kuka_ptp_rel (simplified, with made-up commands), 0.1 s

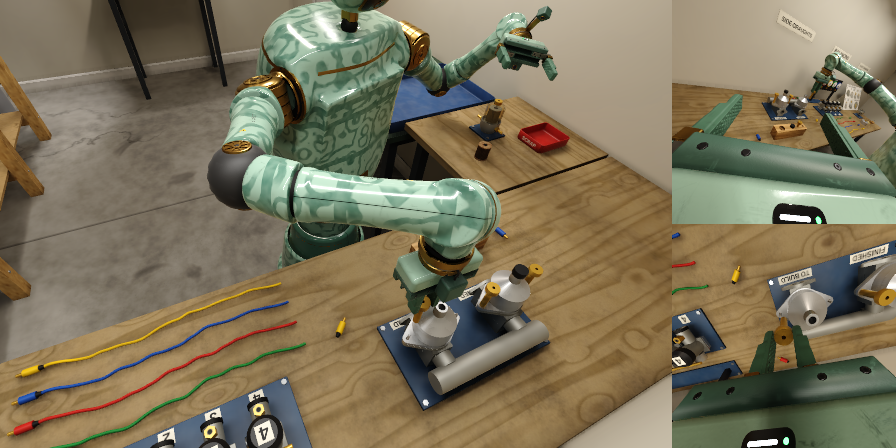R joints 114 46 -99 79 -117 116 -164, 557 -310 202, 0 2 -100, 38 93 2, 25. L joints -1 49 50 130 -83 77 -39, 379 326 333, 63 -78 -7, -76 -63 16, 110. Torso joints 317. Base. Camera 656 -627 701, -47 49 -74, 70 71 3

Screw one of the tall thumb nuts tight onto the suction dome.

R: PTP_REL {A1 -1.13, A2 0.26, A3 0.06, A4 0.12, A5 -0.04, A6 -1.33, A7 0.18}
R: GRIP(0.0)
